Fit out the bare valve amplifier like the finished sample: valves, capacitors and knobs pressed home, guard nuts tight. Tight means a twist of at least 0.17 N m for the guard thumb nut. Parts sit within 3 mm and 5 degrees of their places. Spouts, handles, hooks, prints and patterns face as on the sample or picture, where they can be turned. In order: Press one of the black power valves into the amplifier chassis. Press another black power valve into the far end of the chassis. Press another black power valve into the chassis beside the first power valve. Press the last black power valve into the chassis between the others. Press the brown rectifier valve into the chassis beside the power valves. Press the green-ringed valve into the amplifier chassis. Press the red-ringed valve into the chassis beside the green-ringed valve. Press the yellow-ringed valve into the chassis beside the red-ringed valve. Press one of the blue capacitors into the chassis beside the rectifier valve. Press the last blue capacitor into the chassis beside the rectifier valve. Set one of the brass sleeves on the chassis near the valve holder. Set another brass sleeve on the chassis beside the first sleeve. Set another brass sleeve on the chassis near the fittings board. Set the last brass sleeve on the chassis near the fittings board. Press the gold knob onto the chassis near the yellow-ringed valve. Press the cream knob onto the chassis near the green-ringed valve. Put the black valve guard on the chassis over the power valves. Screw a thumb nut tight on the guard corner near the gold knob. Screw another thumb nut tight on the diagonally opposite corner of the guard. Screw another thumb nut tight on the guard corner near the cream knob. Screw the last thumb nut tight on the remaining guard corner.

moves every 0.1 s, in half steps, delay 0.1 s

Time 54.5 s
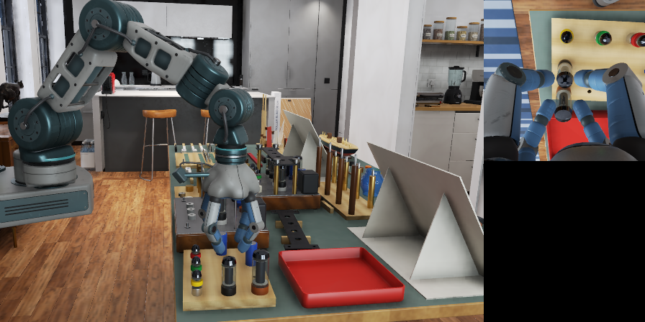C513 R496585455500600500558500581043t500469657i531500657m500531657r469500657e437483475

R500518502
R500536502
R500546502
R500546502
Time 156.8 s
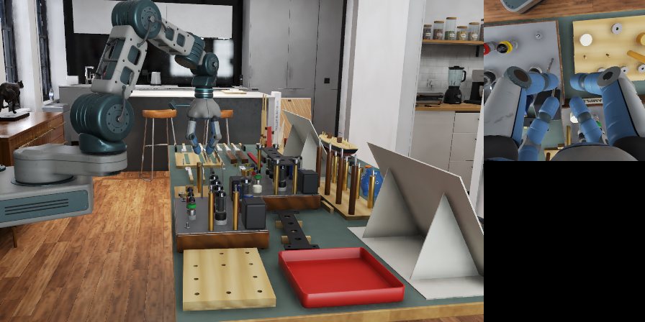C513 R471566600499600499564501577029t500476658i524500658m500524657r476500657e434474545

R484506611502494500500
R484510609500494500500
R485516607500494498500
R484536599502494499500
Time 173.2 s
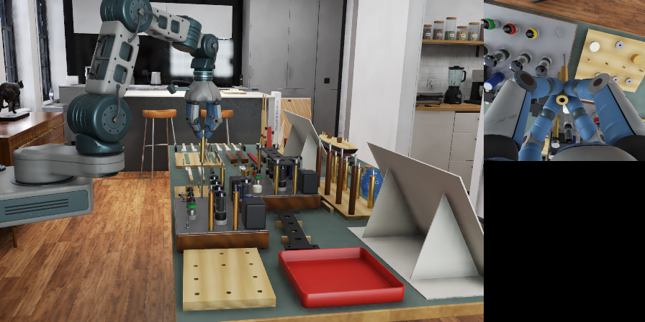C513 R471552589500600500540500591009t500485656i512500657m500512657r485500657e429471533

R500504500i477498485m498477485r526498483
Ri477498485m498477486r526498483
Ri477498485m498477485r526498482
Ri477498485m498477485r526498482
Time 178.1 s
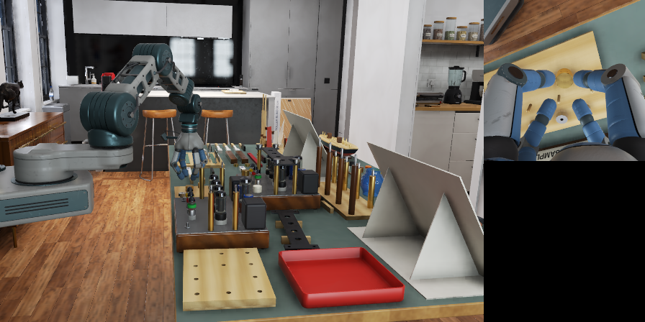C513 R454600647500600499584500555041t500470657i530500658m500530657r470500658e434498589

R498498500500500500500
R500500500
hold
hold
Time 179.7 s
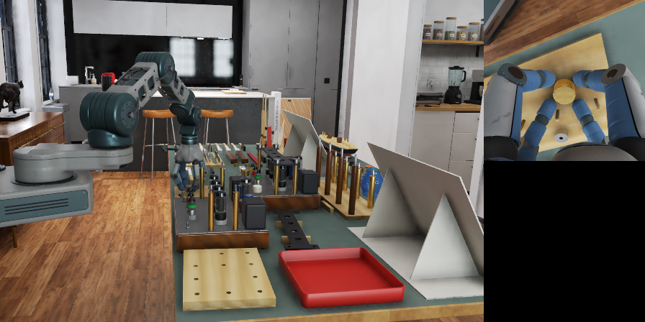C513 R454611647500600500584500555041t500470657i529500658m500530657r471500658e435504591

Rt500505500i494500500m500496500r505500500
Rt500505500i494500500m500495500r505500500
Rt500505500i494500500r505500500
Rt500505500i499500500m500495500r503500500
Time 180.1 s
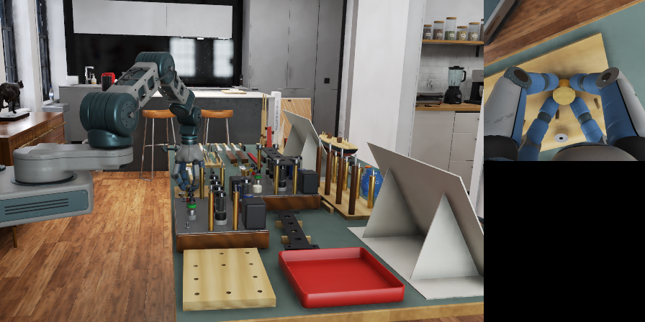C513 R454611647500600500584500555029t500477658i523500658m500524657r476500658e435504591

Rt500501500i497500499m500499500r503500499
Rt500506497i489500495m500491496r511500495
Rt500511494i480500490m500483491r519500490
Rt500514492i476500487m500479489r523500488
Rt500513493i477500488
hold
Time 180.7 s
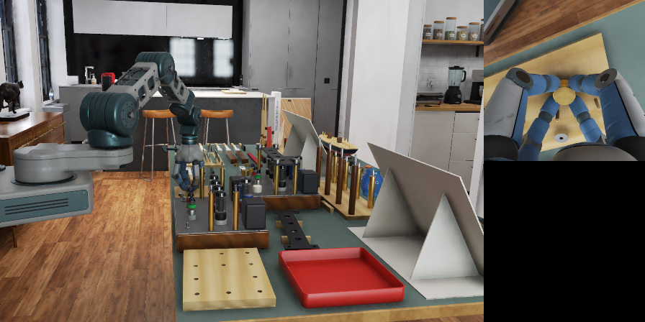C513 R454611647500600500584500555024t500479657i521500658m500522657r478500657e435504591

Ri478500488
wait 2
R501472488
R500444473500496500500
R503428445502490500500
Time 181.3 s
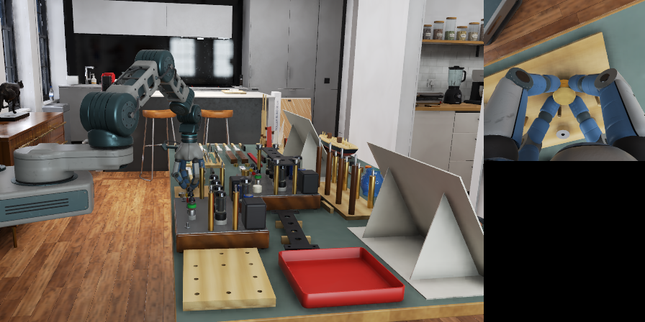C513 R455607646500600500583500555024t500479657i521500658m500522657r478500657e435502590

R504430423500484500500
R506434407500480500500
R505438402498480500500
R504442398498480501500
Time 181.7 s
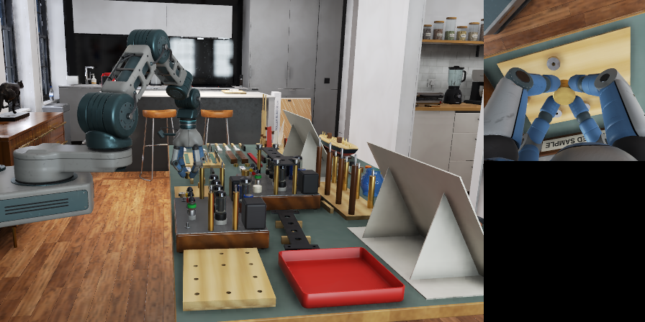C513 R455593629501600501576499565024t500479657i521500658m500522657r478500657e434489575

R504444398498480501500
R506446399500478502500
R506446399498478500500
R506450397498480500500
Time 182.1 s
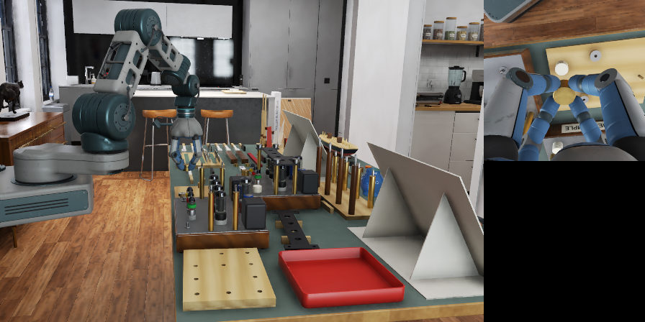C513 R456581608500600501565499576024t500479657i521500658m500522657r478500657e432478554

R504460396498480501500
R504488404498480501500
R505520419498484501500
R503560443498488500500e506510485
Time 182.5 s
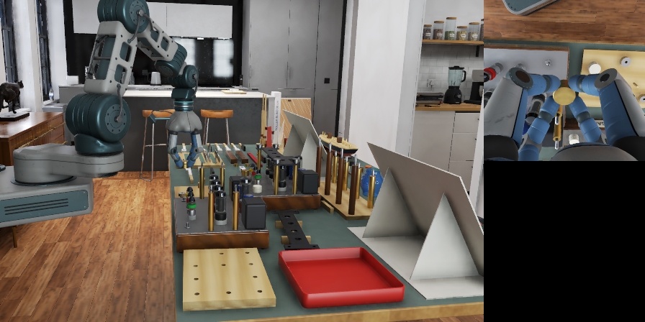C513 R457575587500600501554499584024t500479657i521500658m500522657r478500657e427471535

R502586467e517522514
R502584484500498500500
R501562496
R500534500
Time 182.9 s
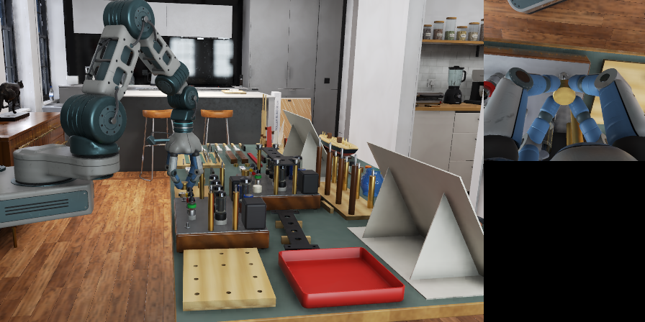C513 R458591580500600500550500586024t500479657i521500658m500522657r478500657e430475536

hold
hold
R500498500
hold
R499504498
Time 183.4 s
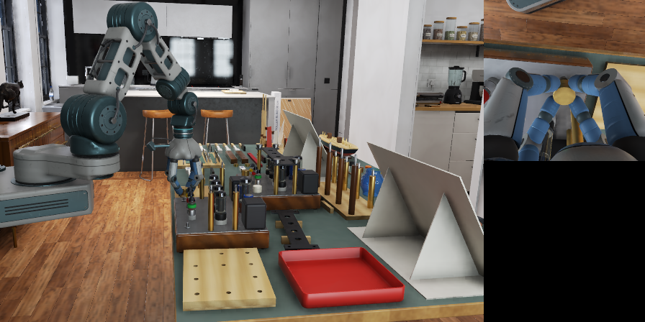C513 R458594581500600500550500586024t500479657i521500658m500522657r478500657e432476538

R499508498
R500510498
R502510500
R500510500
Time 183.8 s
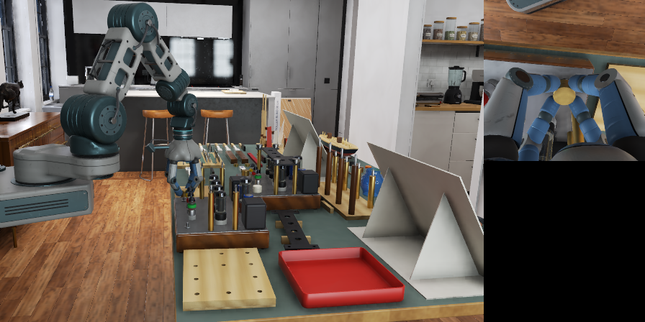C513 R457596580500600500550500586024t500479657i521500658m500522657r478500657e432476539

R500510500
R500510500
R500510500t500512494m500480489
R500506500
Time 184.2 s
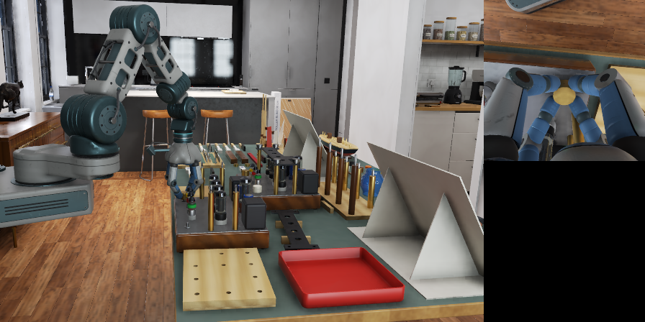C513 R457598580500600500550500586024t500479657i521500658m500522657r478500657e433477540

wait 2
Rt500509496i483500492m500485493r517500492
Rt500503499i494500498m500495498r506500498
Rt500499500i501500500m500501500r499500500
Rt500497500i503500500m500503500r497500500
Rt500496500i504500500m500504500r496500500
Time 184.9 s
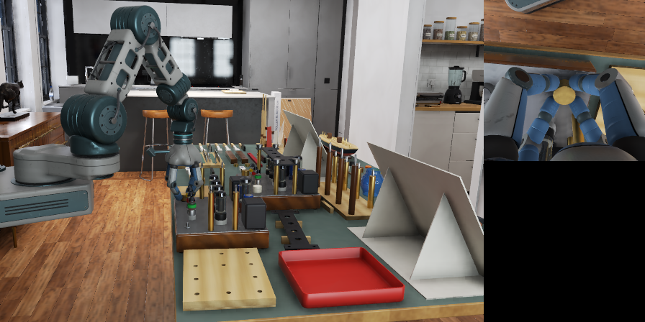C513 R457599580500600500550500586028t500477657i523500658m500524657r476500658e433478541

Ri503500499
Ri504500500m500501500
Rt500499500m500501500
Rt500499500i502500500
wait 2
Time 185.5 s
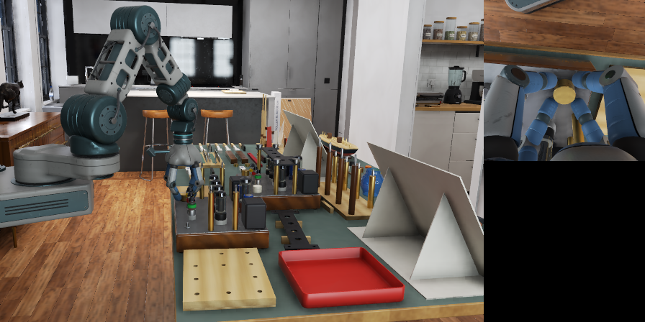C513 R457599580500600500550500586035t500473657i528500658m500527657r473500658e433478541

R500490500
R500480500
R500474500
R500478500
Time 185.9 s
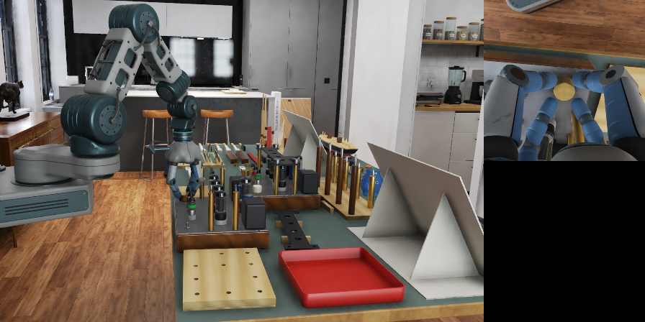C513 R457596580501600500550499586035t500473657i528500658m500527657r473500658e432477539

R502486500
hold
hold
hold
Rt500510500i489500499m500490500r506500499
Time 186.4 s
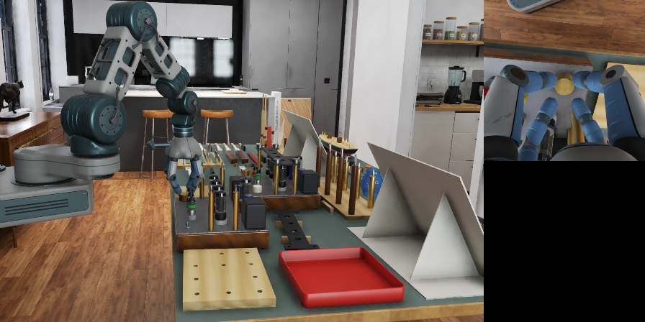C513 R458593580500600500550499586035t500473657i528500658m500527657r473500658e431476538

Ri489500499
Rt500505500i495500500m500495500r506500500
Rt500503500i496500500m500496500r505500500
Rr505500500
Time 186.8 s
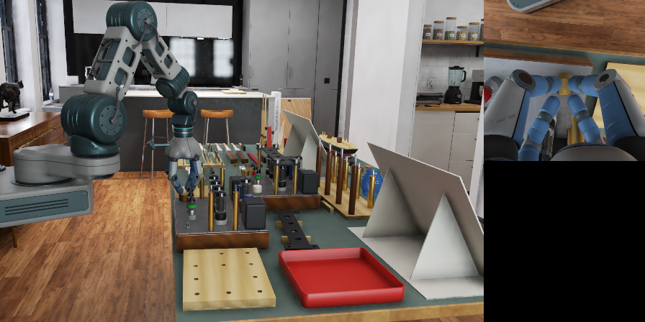C513 R458593580500600500550500586019t500482657i519500657m500519657r478500657e431476538

Rt500503499i495500498m500495498r505500498
Rt500511494i483500491m500483491r516500491
Rt500504498i494500497m500494497r506500497
Rt500507496i489500494m500489494r511500494
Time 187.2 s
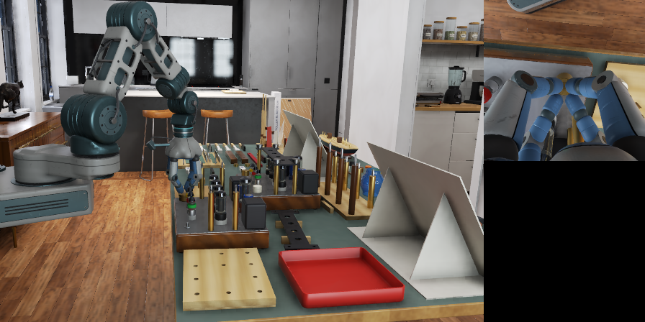C513 R458593580500600500550500586007t500486655i513500655m500512655r486500655e431476538

Rt500500501i498500499m500498499r502500499
Rt500498501i502500501m500502501r498500501
Rr498500502
R500504500
R500512500t500504498i493500497m500493497r507500497
R500518500t500509495i486500492m500485492r514500492
R500518500t500509495i485500491m500485491r515500491
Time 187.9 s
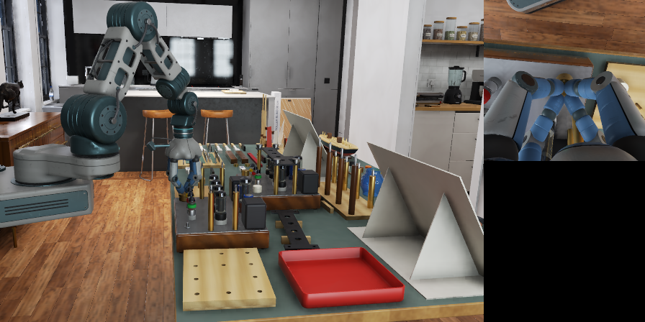C513 R458594580500600500550500586006t500487655i512500655m500512655r488500655e432476538

R500520500t500495503i506500503m500506503r494500503
R498526500t500496502i502500501m500502501r498500501
R499528498t500501500i495500498m500494498r505500498
R500528498t500506497i487500493m500486493r513500493
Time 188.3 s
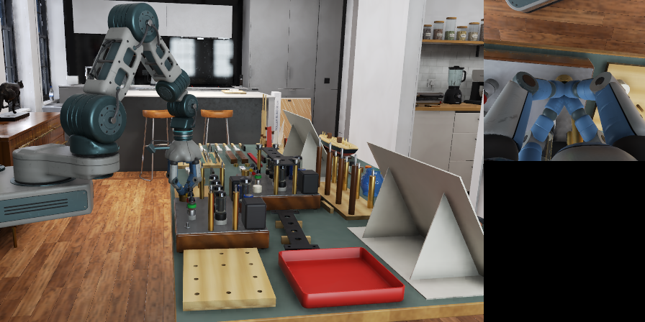C513 R458596580501600501550499586003t500489654i511500654m500511654r489500654e432476540

Rt500510495i481500489m500481489r519500489
Rt500511494i480500487m500479487r520500487
Ri481500488
R499528498m500480488r519500488
R499530498
hold
Ri481500488m500480487
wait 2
R499522498m500479487r520500487
R499514498i480500487
R499504498
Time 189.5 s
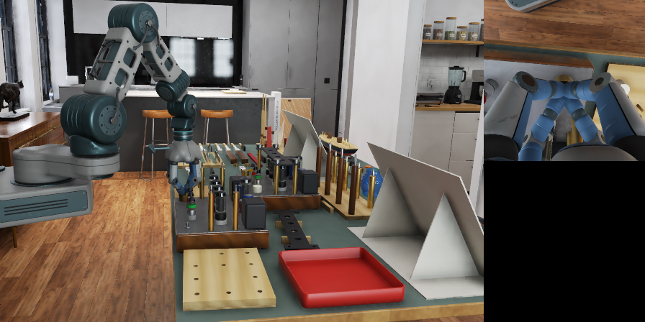C513 R458596580501600501550499586001t500490653i509500653m500510653r491500653e432477540

R499498498
R499496498i481500488m500480487r519500488
Rt500509495i483500489m500482489r518500489
Rt500508495i484500490m500483489r516500490
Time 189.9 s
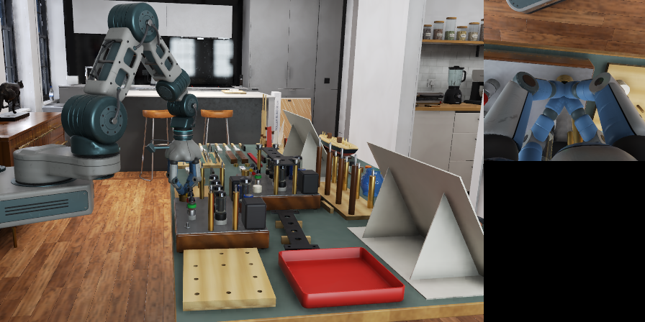C513 R457595580500600500550500586001t500490653i509500653m500510654r491500654e432476539

Rt500507496i485500491m500484491r515500491
R500496500i486500492m500485492r514500492
R500472500t500501499i494500496m500493496r506500496
R501444502t500490502i508500501m500508500r492500501
R500416508t500482504i519500504m500518503r481500504
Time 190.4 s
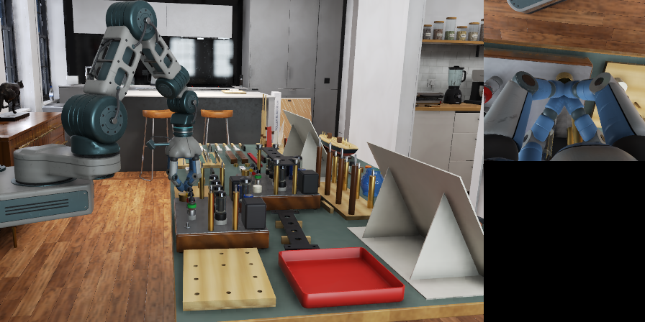C513 R458591580500600500550499586004t500488654i511500654m500511655r489500654e431475538

R501404521t500483503i518500503m500518503r482500503
R502414544498504501500t500490502
R501436566498506501500i506500501
R502474587500508502500
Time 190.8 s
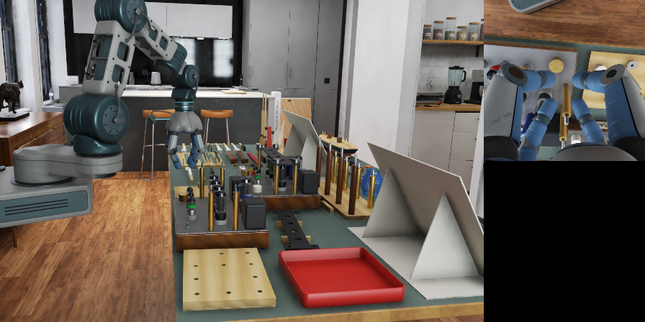C513 R458573586500600500552500586039t500470657i528500657m500528657r472500657e427471532

R501510597500508500500
R502548587500508500500
R500576568500506500500e526540580
R500596541500504500500e525548566
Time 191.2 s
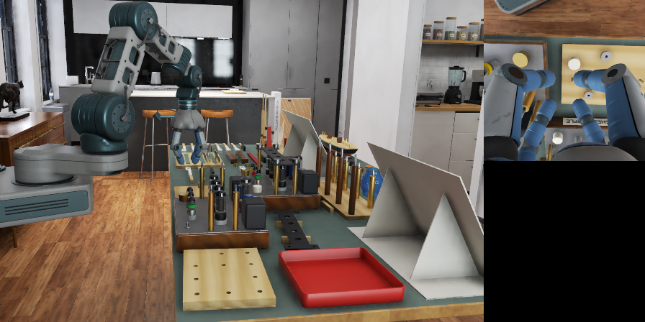C513 R458577605500600499556501583041t500470658i530500658m500530657r471500657e430474547

R501602523e522546555
R500590510502502499500
R500568502
R500536498
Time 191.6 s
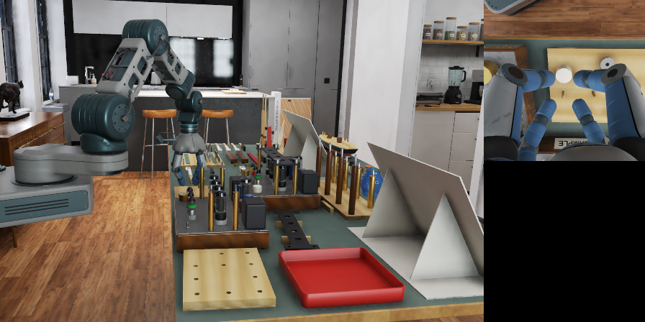C513 R458597610500600499558501581041t500470658i530500658m500530657r471500657e435484559

R500512498
R500502498
hold
hold
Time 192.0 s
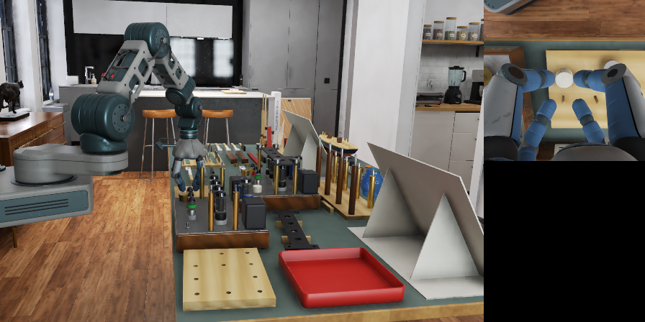C513 R458600609500600500558500581041t500470658i530500658m500530657r471500657e436486561

hold
R500524502
R500548502
R500556500
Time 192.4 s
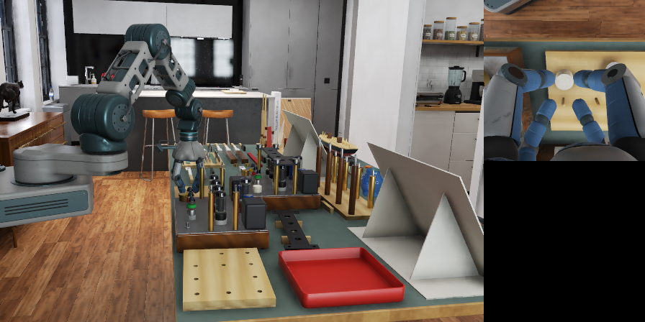C513 R458603609500600500558500581041t500470658i530500658m500530657r471500657e436486562

R500546500
R500526498
R500508500
hold
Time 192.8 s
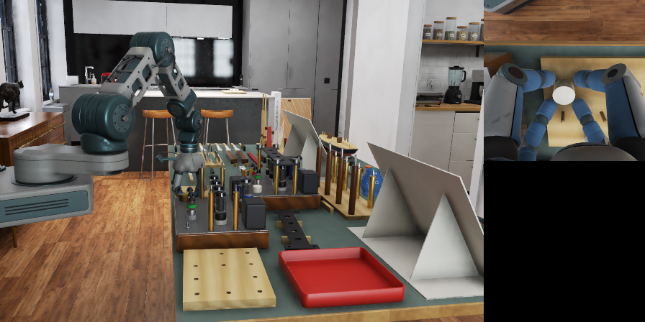C513 R458611609500600500558500581041t500470658i530500658m500530657r471500657e438491566

hold
Rt500505500i495500500m500495500r504500500
hold
Rt500506500i495500500m500495500r504500500
Rt500506500i495500500m500495500r504500500
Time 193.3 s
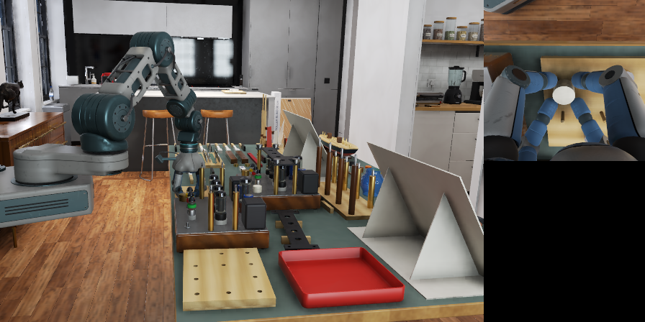C513 R458611609500600500558500581033t500474658i526500658m500526657r474500657e438491566

Rt500506500i495500500m500495500r504500500
Rt500503500i495500500m500498500r504500500
Rt500502499i498500499r501500500
Rt500507496i491500495m500490495r508500496
Rt500512494i483500491m500482491r516500492
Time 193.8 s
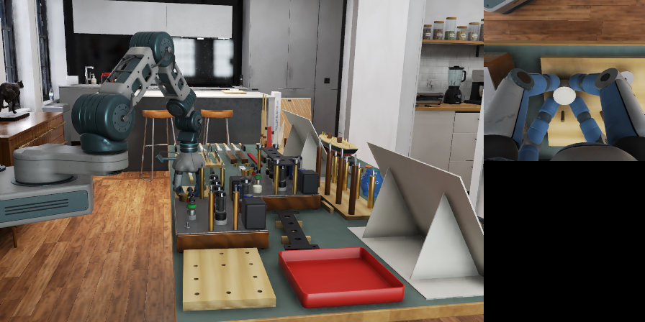C513 R458611609500600500558500581027t500478658i522500658m500524658r476500658e438491566

Rt500515492i479500489m500477488r521500489
Rt500514493r520500490
hold
hold
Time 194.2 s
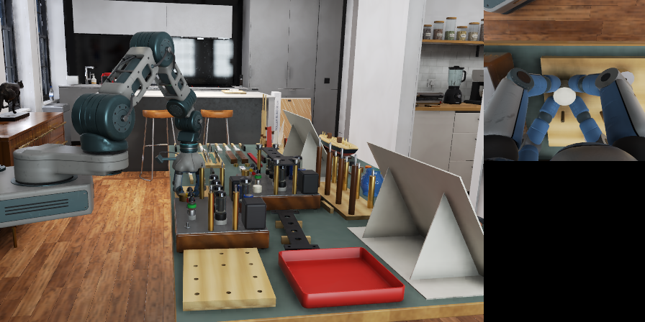C513 R458611609500600500558500581024t500480657i521500657m500522657r478500657e438491566

R500470500
R500436500
R500408500
R500396498
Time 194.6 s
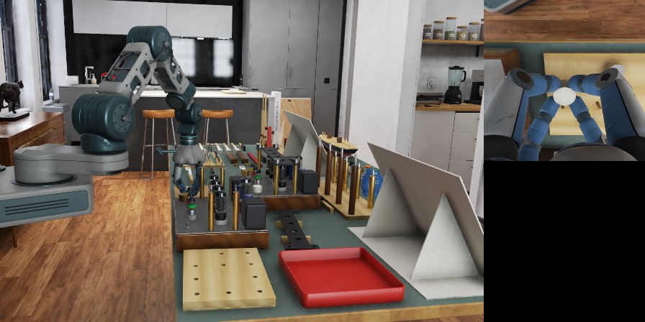C513 R458602609500600500558500581024t500480657i521500657m500522657r478500657e437487563

R502390492
R502390482
R504402458500502500500
R506418433
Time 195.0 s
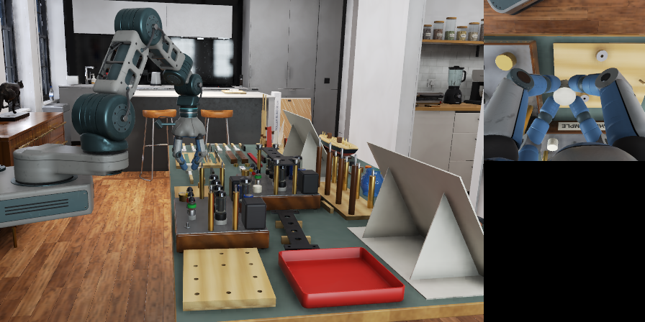C513 R459579607500600500558499581024t500480657i521500657m500522657r478500657e432477552

R509446410498504501500
R511472396498504501500
R512494388498504501500
R513504386500504500500
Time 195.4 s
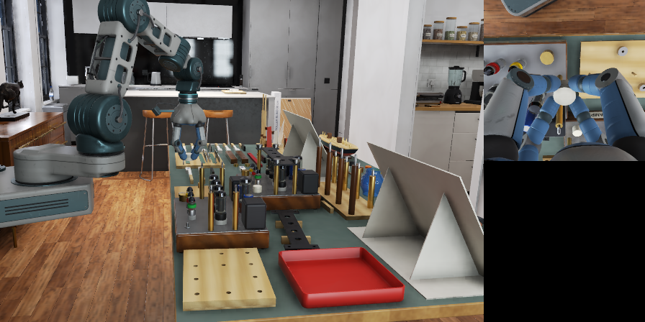C513 R460569587500600500560500580024t500480657i521500657m500522657r478500657e427471535

R512508388500504500500
R511506387498504500500
R511506387498504500500
R512508388500504502500
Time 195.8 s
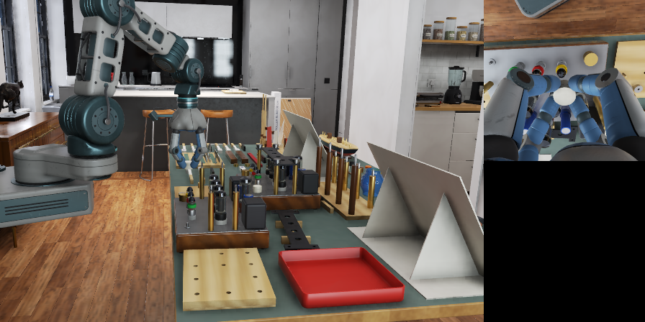C513 R463570563500600500562499578024t500480657i521500657m500522657r478500657e422468518

R512510388500504502500
R512512390498504500500
R511526394498504500500
R511544404498504500500e503506470
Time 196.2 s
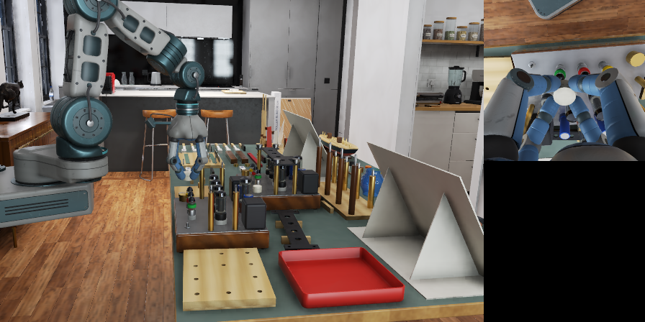C513 R465573539500600500565500576024t500480657i521500657m500522657r478500657e416467506

R508570422
R505584444500502500500
R503578470
R501560488
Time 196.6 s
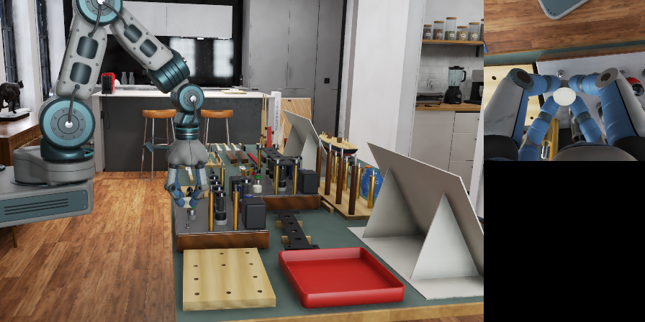C513 R467588524499600500566500575024t500480657i521500657m500522657r478500657e421470503

R499532496
hold
hold
hold
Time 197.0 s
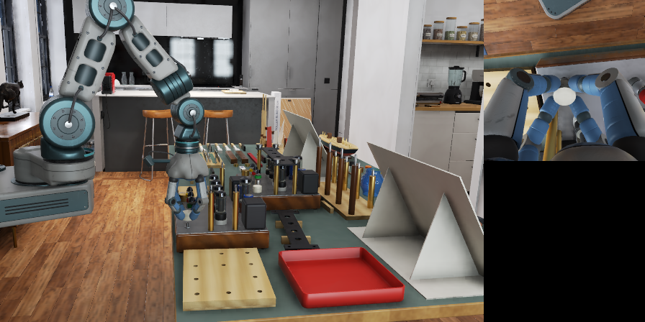C513 R467594523500600500566500575024t500480657i521500657m500522657r478500657e427472505

R500504502
R500510502
R500512502
R500510500
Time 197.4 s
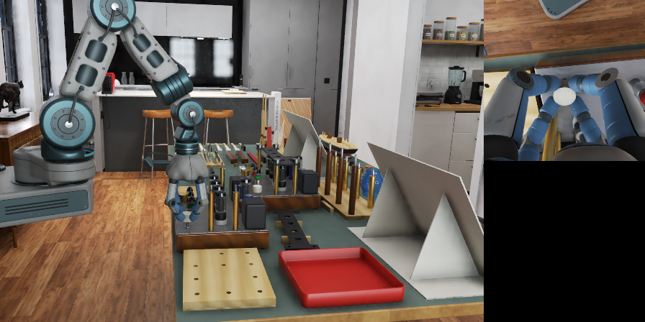C513 R467595524500600500566500575024t500480657i521500657m500522657r478500657e427472506

R500510500
R500510500
R500510500
R500510502
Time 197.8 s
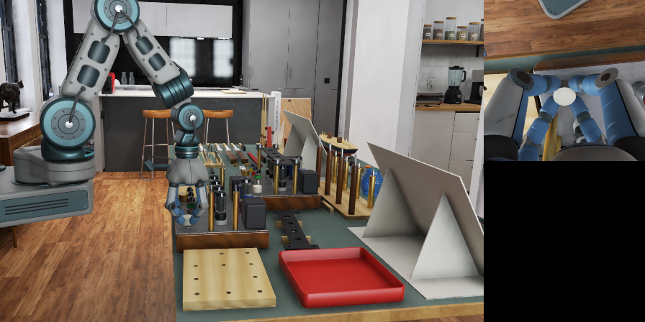C513 R467598524500600500566500575024t500480657i521500657m500522657r478500657e429473507

Rt500513494i480501490r520501490
Ri480501490r520501490
Ri480501490r520501490
Ri480501490r520501490
Rt500510496i485501493m500483492r515501493
Rt500503499i495500498m500494498r505500498
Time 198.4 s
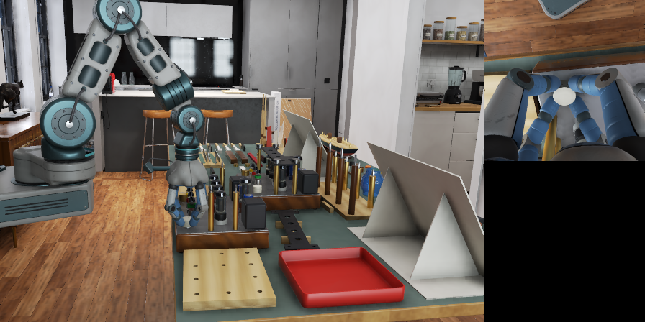C513 R467599524500600500566500575024t500480657i521500657m500522657r478500657e430473507

Rt500499500i501500500m500501500r499500500
Rt500497500i503500500m500503500r497500500
Rt500496500i504500500m500504500r496500500
hold
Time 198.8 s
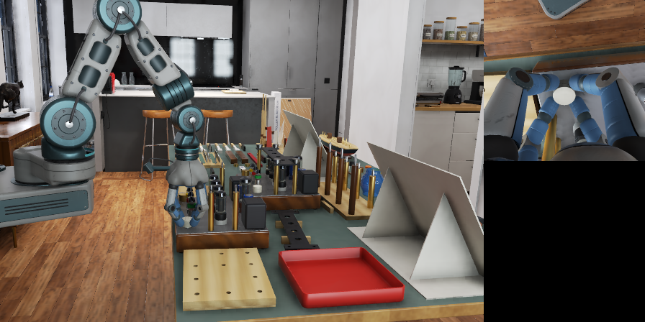C513 R467599524500600500566500575028t500477658i523500657m500524658r476500657e430473507

Rr499500500
Rt500498500i502500500
hold
Rr499500500
Ri501500500
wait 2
R500490500
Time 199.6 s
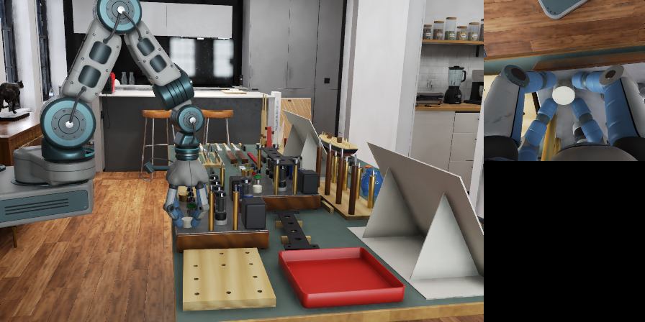C513 R467599524500600500566500575036t500473658i527500657m500527658r473500657e430473507

R500478500
R500474500
R500478500
R502488500
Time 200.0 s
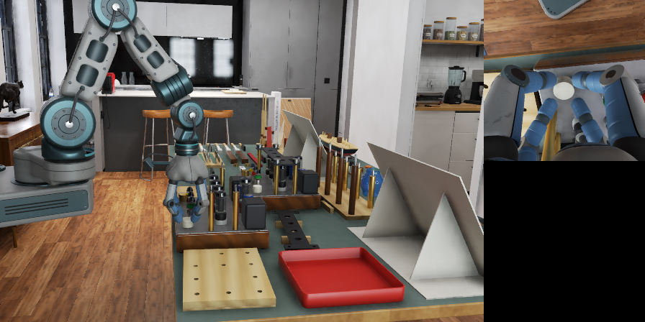C513 R467595524500600500566500575036t500473658i527500657m500527658r472500657e427472506

hold
hold
hold
Rt500511500i489500500m500489500r511500500
Rt500508497i488500495m500487495r511500496
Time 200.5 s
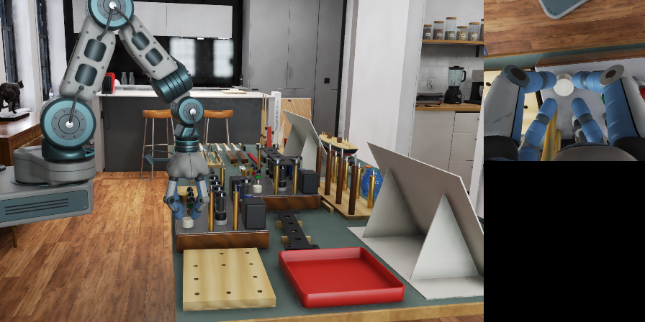C513 R467594524500600500566500575036t500473658i527500657m500527658r472500657e426471505

Rt500504500i496500500m500496500r503500500
Rt500503501i497500501m500497501r503500501
Rt500502501i500500502m500499502r500500502
Rt500503500i497500501r503500501
